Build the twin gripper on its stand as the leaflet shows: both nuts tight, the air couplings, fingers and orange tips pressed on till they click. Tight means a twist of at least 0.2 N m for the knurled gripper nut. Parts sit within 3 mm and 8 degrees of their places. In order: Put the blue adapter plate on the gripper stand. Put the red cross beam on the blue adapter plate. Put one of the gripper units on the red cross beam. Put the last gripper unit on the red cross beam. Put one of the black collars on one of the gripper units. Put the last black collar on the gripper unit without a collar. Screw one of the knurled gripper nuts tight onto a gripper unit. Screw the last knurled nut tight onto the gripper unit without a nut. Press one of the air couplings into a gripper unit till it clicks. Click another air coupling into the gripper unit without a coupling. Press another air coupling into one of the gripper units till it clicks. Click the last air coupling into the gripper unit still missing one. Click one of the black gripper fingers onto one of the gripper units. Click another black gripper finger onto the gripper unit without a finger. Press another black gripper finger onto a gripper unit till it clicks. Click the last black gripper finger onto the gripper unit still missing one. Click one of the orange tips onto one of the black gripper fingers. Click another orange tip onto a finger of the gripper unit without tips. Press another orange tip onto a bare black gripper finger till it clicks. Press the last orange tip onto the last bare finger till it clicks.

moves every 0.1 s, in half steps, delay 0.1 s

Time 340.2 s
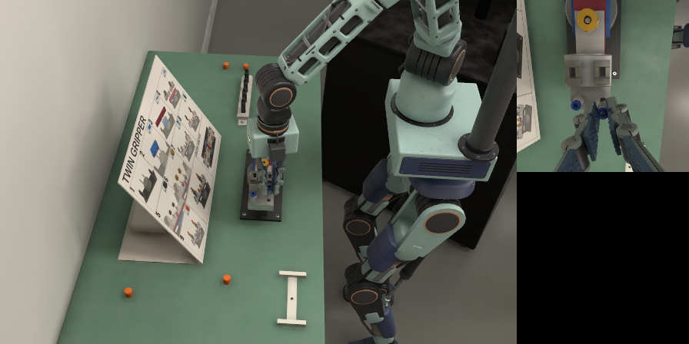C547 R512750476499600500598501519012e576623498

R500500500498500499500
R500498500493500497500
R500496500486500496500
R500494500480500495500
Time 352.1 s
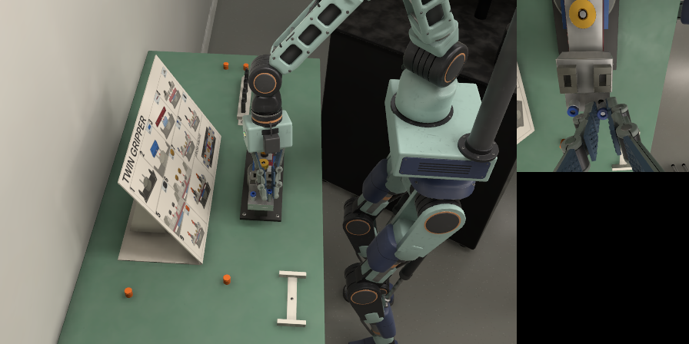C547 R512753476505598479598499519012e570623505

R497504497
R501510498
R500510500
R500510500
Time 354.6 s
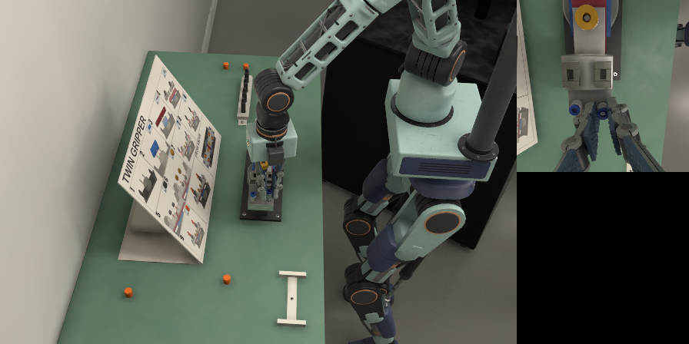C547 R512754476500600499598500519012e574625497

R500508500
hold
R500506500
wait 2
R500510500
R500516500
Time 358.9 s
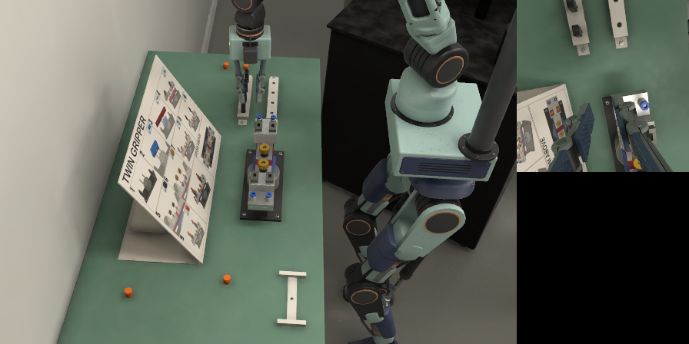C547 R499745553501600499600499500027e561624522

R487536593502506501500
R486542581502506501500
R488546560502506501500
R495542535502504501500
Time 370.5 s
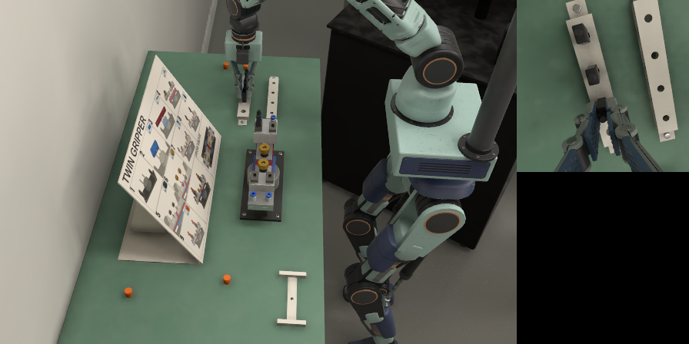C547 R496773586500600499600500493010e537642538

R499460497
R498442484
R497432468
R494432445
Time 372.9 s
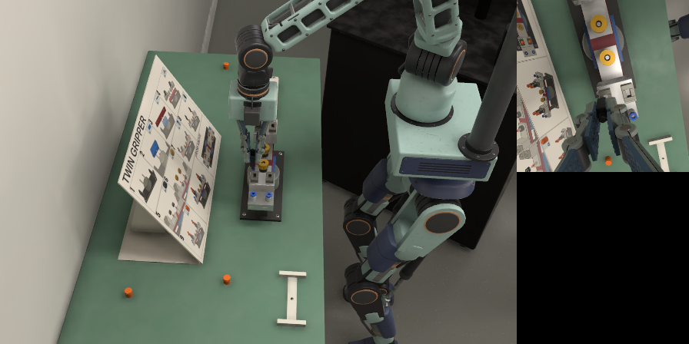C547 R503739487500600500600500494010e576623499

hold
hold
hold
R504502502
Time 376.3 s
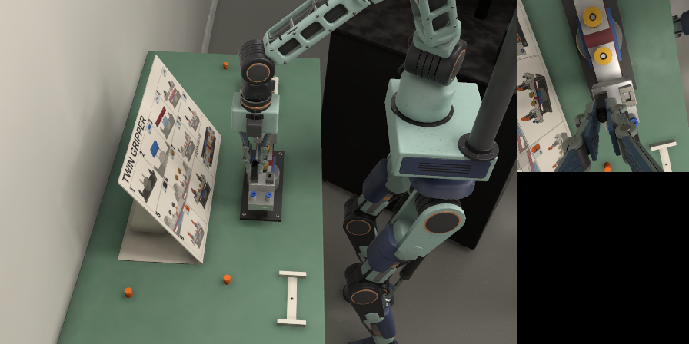C547 R504745487500600500600500493018e575624498

hold
R498490499
R498468499
R499450502501498498500
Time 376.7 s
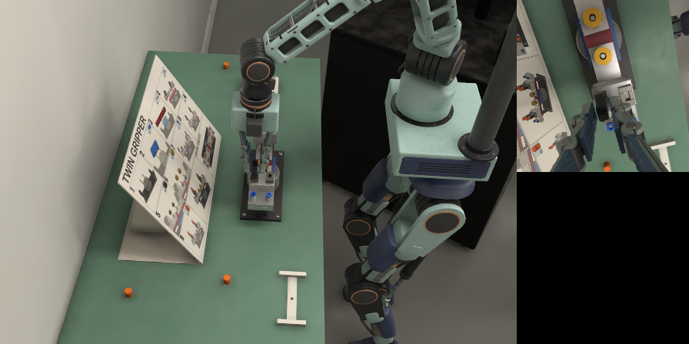C547 R504743487500600500600500493020e575624498

R500442504500494500500
R499442513500486500500
R498450534500476500500
R496462557501470498500
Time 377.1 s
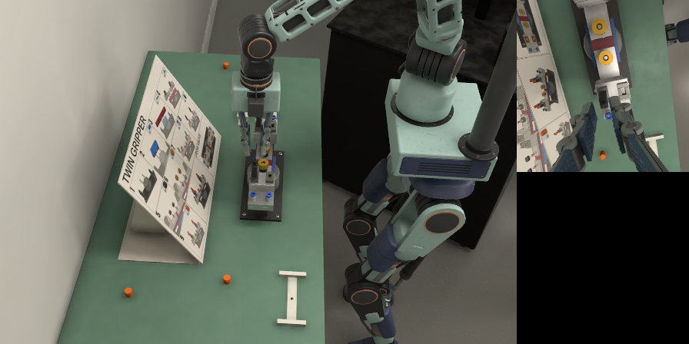C547 R503729491500600500600500504020e580619506

R497478575501468498500
R494492587500466500500
R495500594500464500500
R494506601500464500508
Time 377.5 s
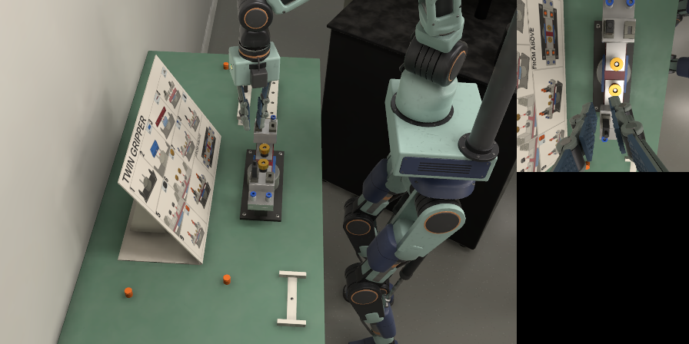C547 R502726510500600499596500530020e581617514

R494512602503464499500
R494516601503464499500
R495516599500466500500
R494518601500466500500
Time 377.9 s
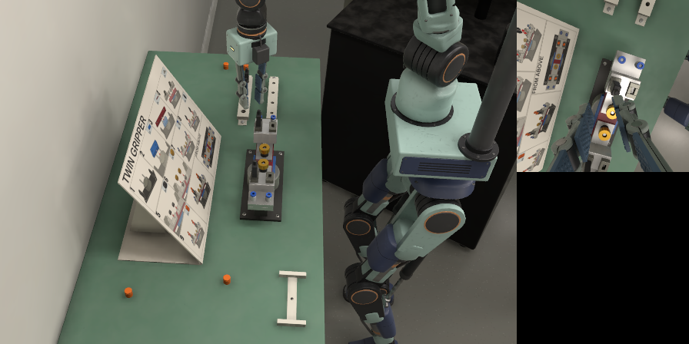C547 R501729532500600499584500554028e577617519

R495522599502466501500
R493524598502466501500e464512512
R495526599502464501500
R493528598502464501500
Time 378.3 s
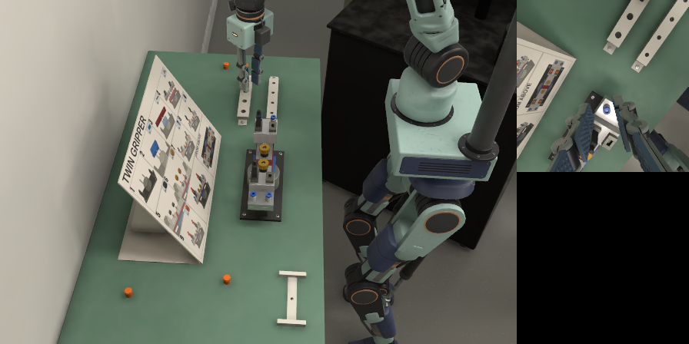C547 R500735554500600499567500574028e568620523

R494530596502466501500
R496532597500464500500
R495534594500464500500
R493538593502464501500
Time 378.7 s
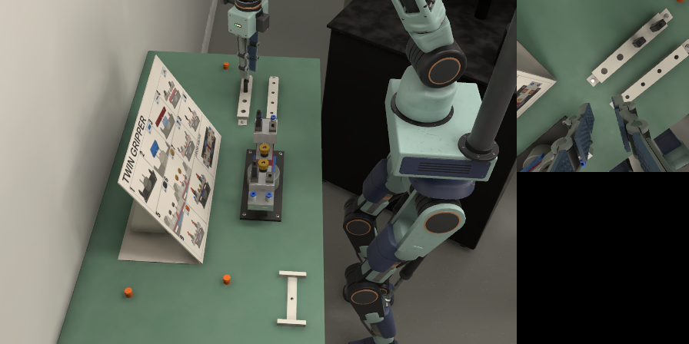C547 R499742576501600499544501590028e558625532

R495540590502464501500
R496544582502466501500
R497548566501468503500
R498548549501470503500
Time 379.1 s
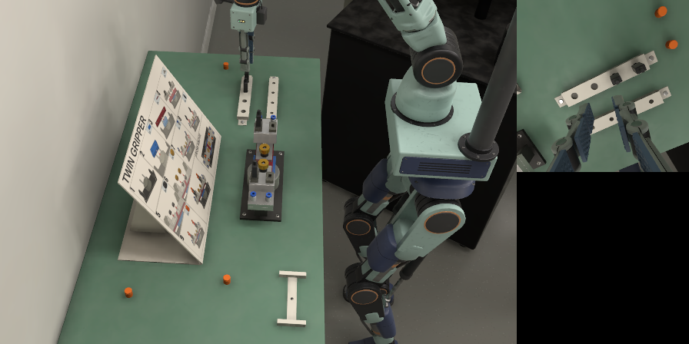C547 R497752593500600499519501598028e549632544

R498540528502478501500
R501530513502486501500
hold
R500502500500498500500
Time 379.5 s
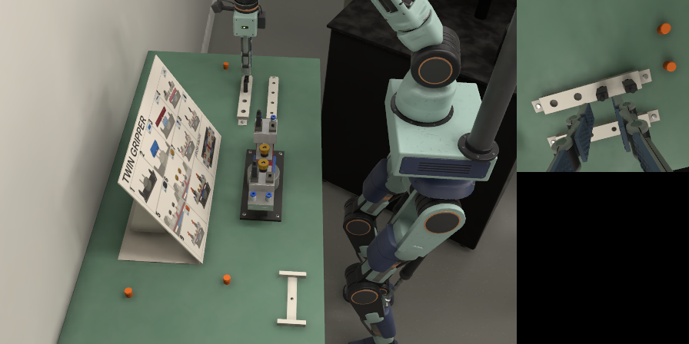C547 R497758598500600500508500600028e546635548

hold
hold
R498520499
R496540500
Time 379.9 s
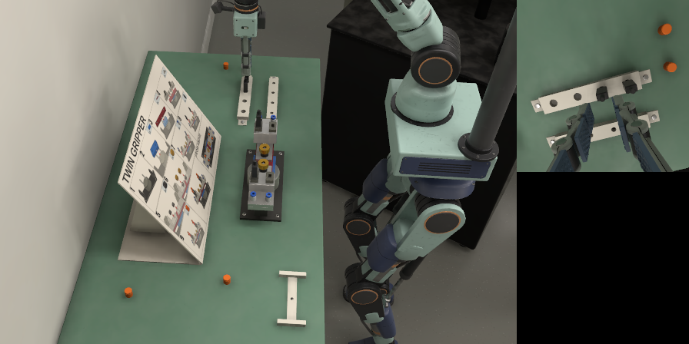C547 R497760597500600500507500600028e545636548

R496554500
R497552501e475526506
R500542500e480522504
R498530499e488514503
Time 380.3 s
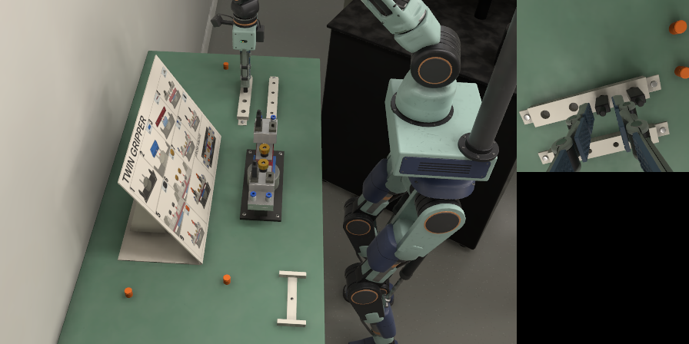C547 R496771598500600500507500600028e540641550

R502518501
hold
hold
R499498497500500500481
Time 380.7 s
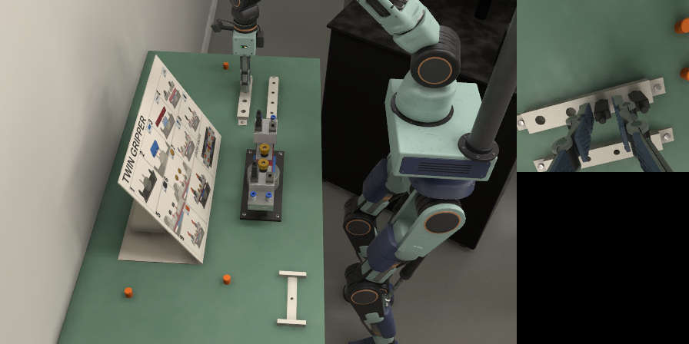C547 R497773598500600500507500600028e539642551

hold
R500500500
hold
hold
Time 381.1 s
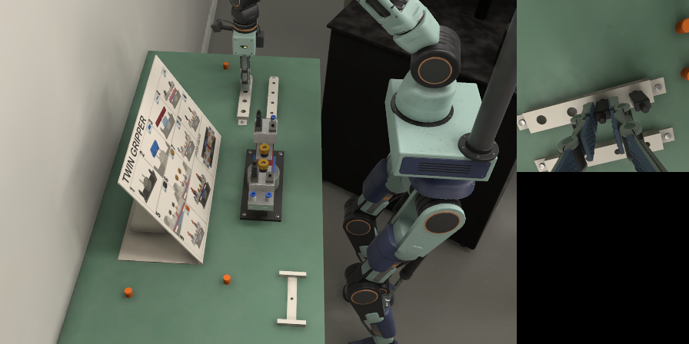C547 R497773597500600500507500600017e539642551

hold
hold
hold
R500482500
R501460498
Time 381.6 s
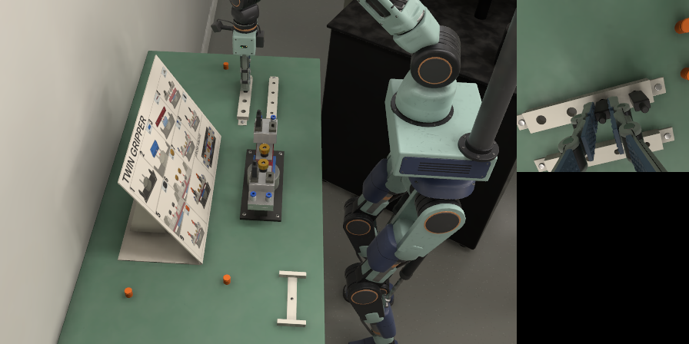C547 R497772597500600500507500600017e540641550

R506440487
R514430473
R522428455
R530434439
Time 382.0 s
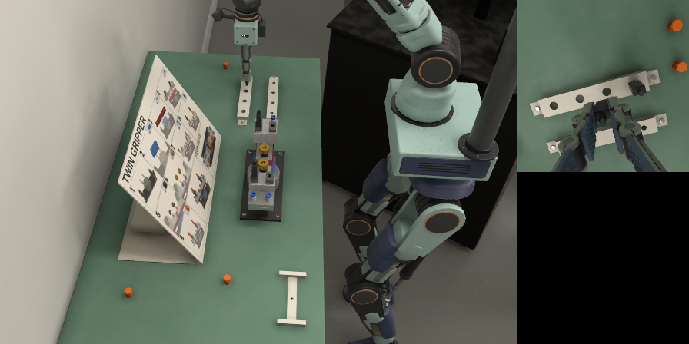C547 R498759593500600500507500600017e549632544

R535444428
R535450422
R536454420499498497500
R535458417
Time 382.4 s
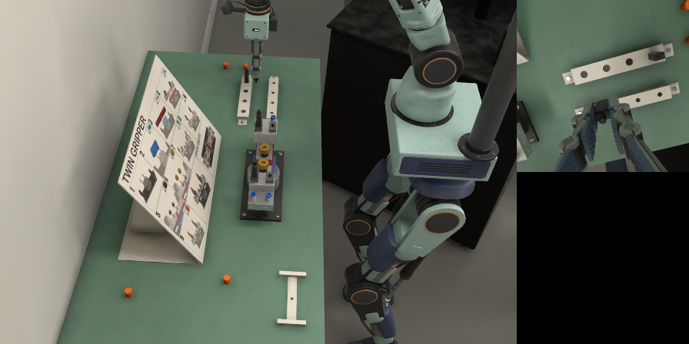C547 R506746577499600500507500600017e564621535

R533462416
R532464414
R529466410
R524470408
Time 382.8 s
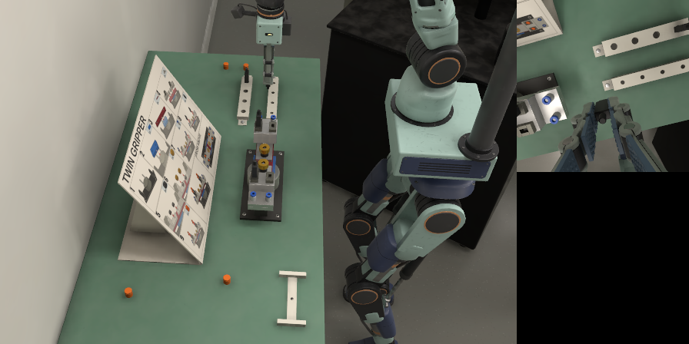C547 R513738558500600500506500600017e580615531

R516476406498500499500
R506484404
R496502415
R491518432
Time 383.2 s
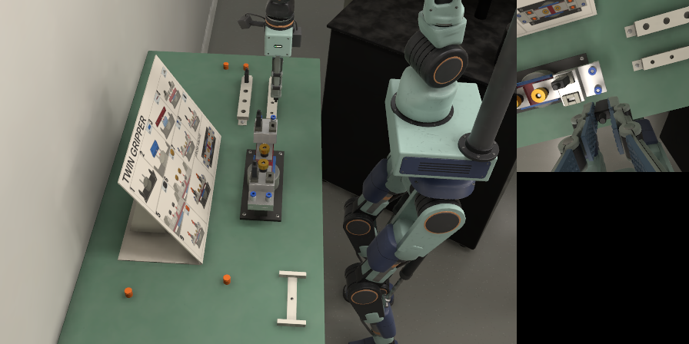C547 R516733538500600500506500600017e587613529

R491532457
R496534480
R499522493499500502500
hold
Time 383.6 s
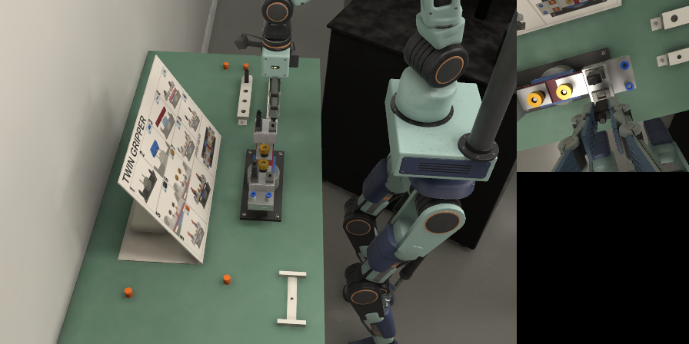C547 R515740530501600500506500600017e583615526

hold
hold
R499504502
R497506503
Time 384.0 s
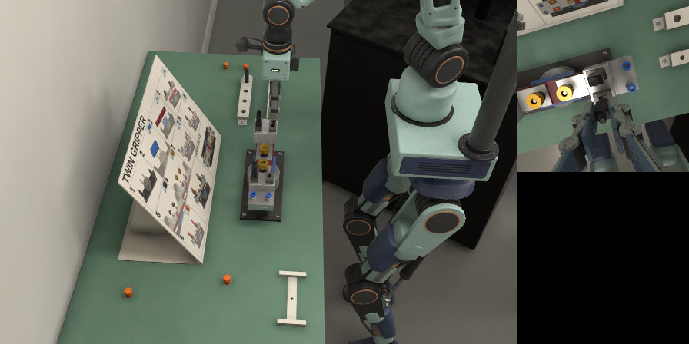C547 R515740529500600500506500600017e583615526

R497508501
R498506499
R500508500
R500510500
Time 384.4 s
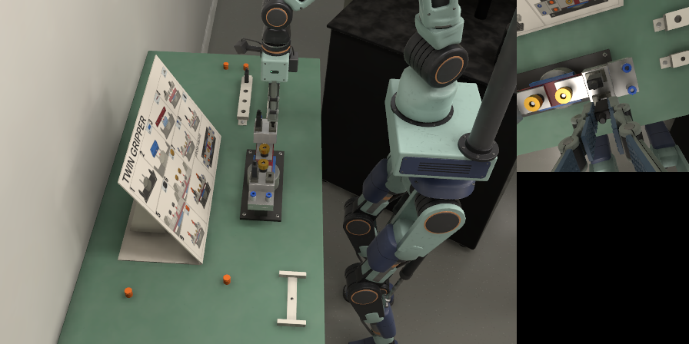C547 R514742530500600500506500600017e581615526

R500512500
R500508500
R500504500
hold
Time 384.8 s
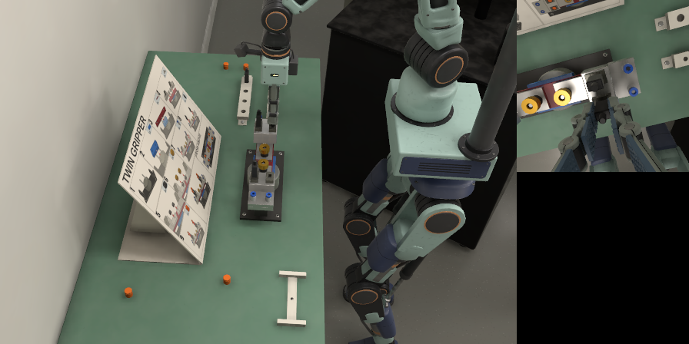C547 R515744530500600500507500600017e580615525

hold
R500506500
R500512500
R500514500
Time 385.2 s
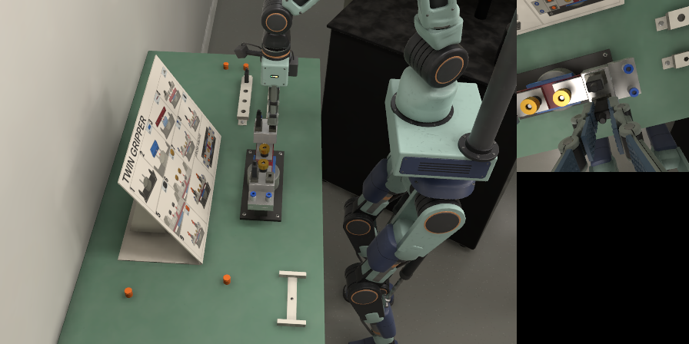C547 R515745530500600500506500600017e579615525

R500518500
hold
hold
R500512500
R502506501
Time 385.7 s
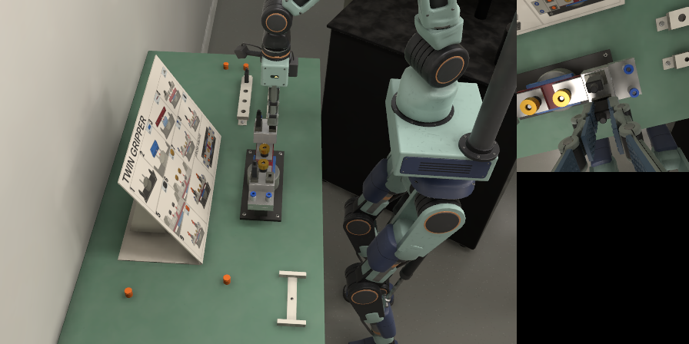C547 R515745530500600500506500600016e579616525

R502502501
R500498500
hold
R500496500
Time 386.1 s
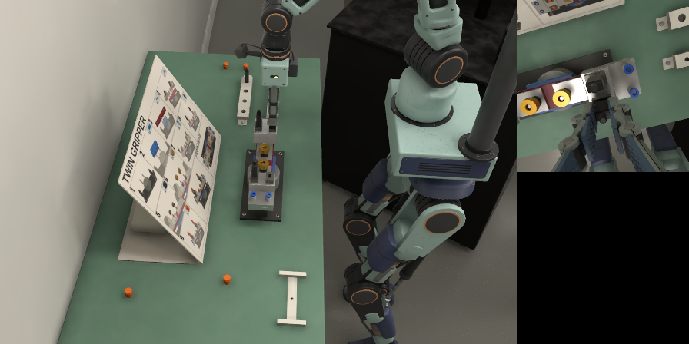C547 R515745530500600500506500600016e579616525

hold
hold
R500500500
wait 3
R500500500500500500510
R500500500500500500509
hold
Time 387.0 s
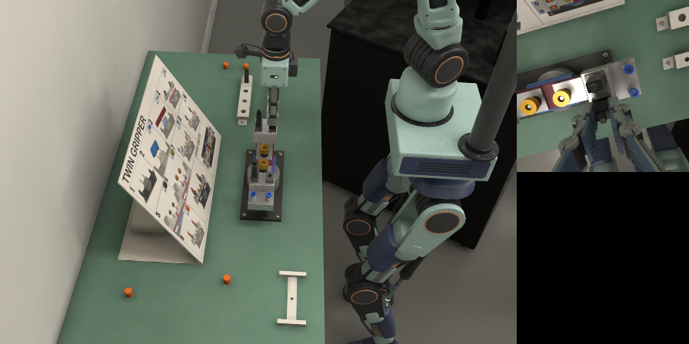C547 R515745530500600500506500600018e579616525

hold
R500490500
R502468501
R501448503
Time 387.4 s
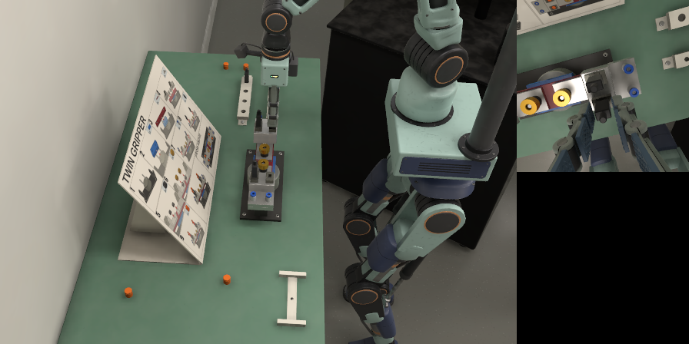C547 R515743530500600500507500600026e582615526

R499436506500502500500
R497438516
R493452536
R486472560
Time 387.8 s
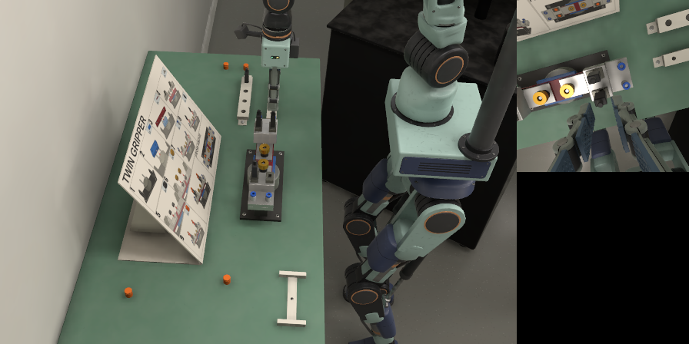C547 R514730532500600500507500600026e589613529

R481494581
R479512596501500498508
R480522598
R480526598
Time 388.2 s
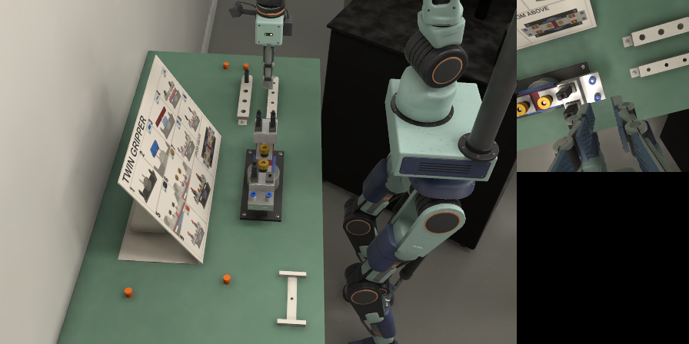C547 R510729551501600499507501600027e581615531

R479528596
R480530594
R480532594
R480534594
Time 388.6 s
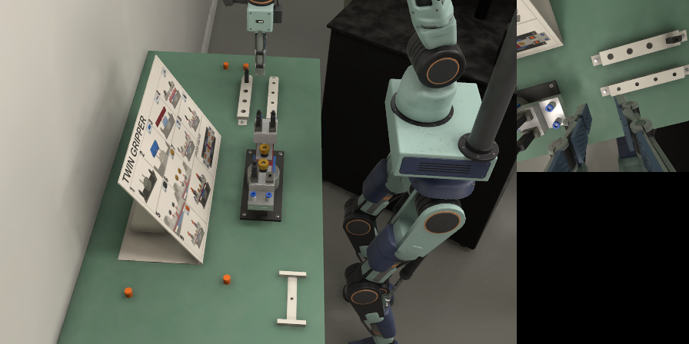C547 R505736572501600499507501600034e567620535

R480536594
R481538592
R481542592501500503500e444542541
R481546586
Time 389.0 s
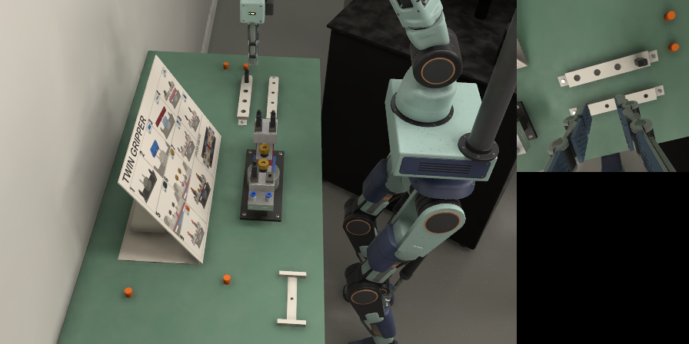C547 R501744592501600499507501600034e554628544

R484552576
R486554560
R493550536
R496536514
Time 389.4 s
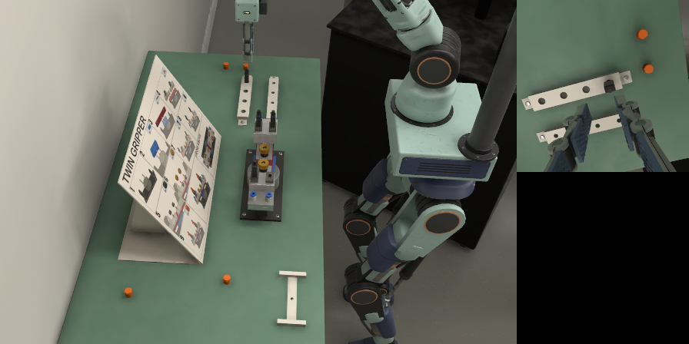C547 R498755608500600499507501600034e545638554

R498516504
R500504500
hold
hold
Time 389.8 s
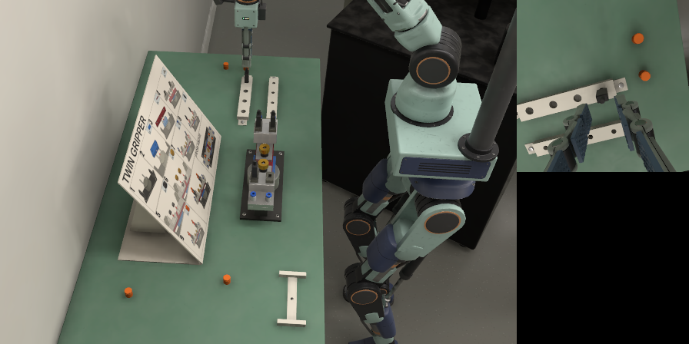C547 R498759609500600500507501600034e544639554

R498518499
R496538498
R496550498
R500548500
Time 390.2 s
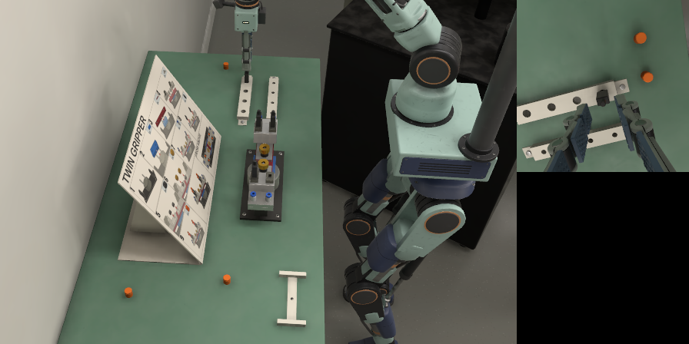C547 R497764609500600500507500600034e542642556

R502540501
R500530500
R500516500
hold
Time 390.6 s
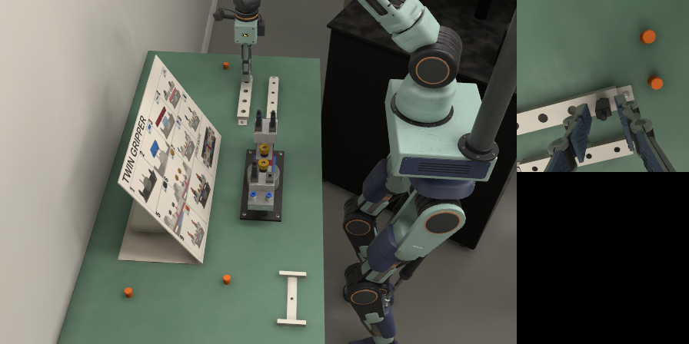C547 R497772609500600500507500600034e539645558

hold
R500500500500500500475
hold
hold
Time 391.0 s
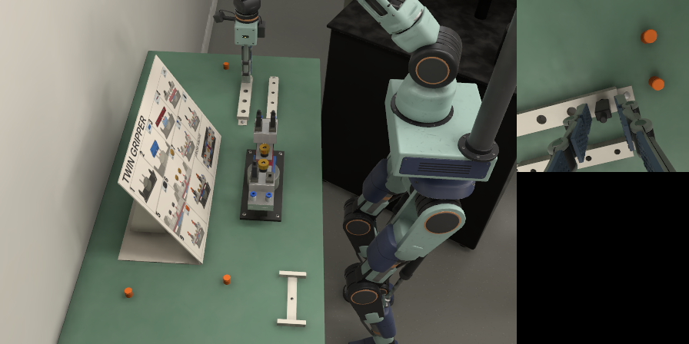C547 R497773609500600500507500600030e539645558

hold
hold
hold
hold
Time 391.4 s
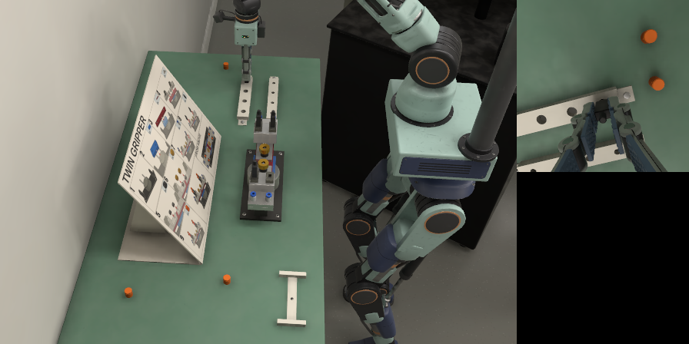C547 R497773609500600500507500600017e539645558

hold
R501480498
R500458496
R504438482
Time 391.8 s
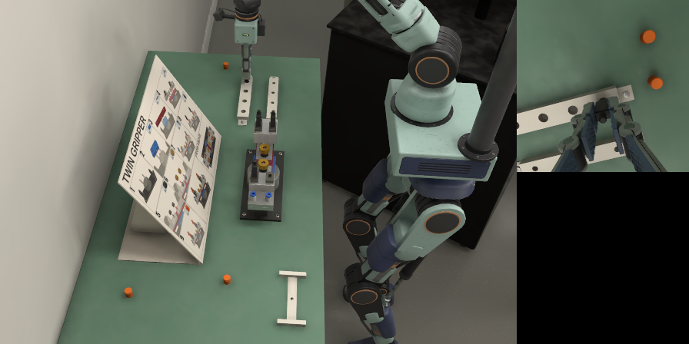C547 R497768608499600500507500600016e541643556

R507426464
R510424443
R512428429
R514436419e547452440
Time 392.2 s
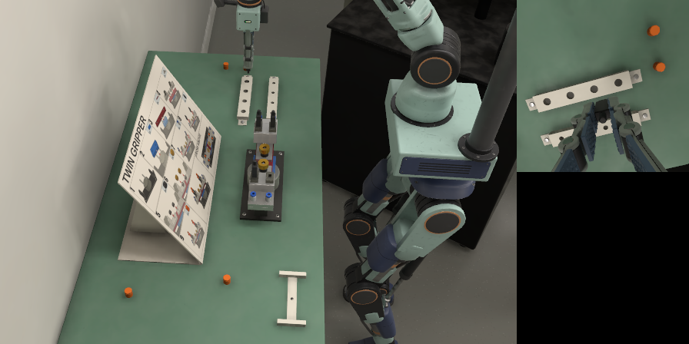C547 R499754599499600500507500600016e548634549

R517440413
R516446411
R517450409
R516452406
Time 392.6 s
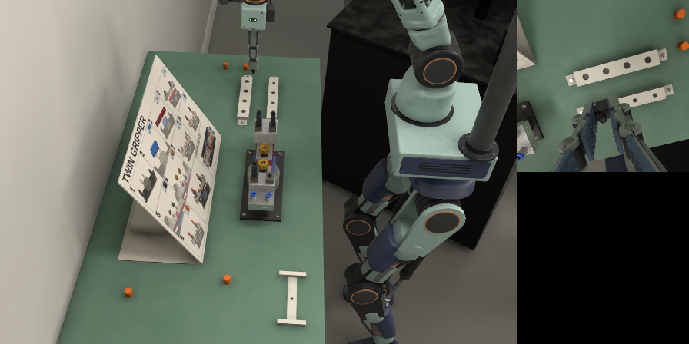C547 R503740577499600500507500600016e564621535

R516454406
R517456404
R517460403
R516466400
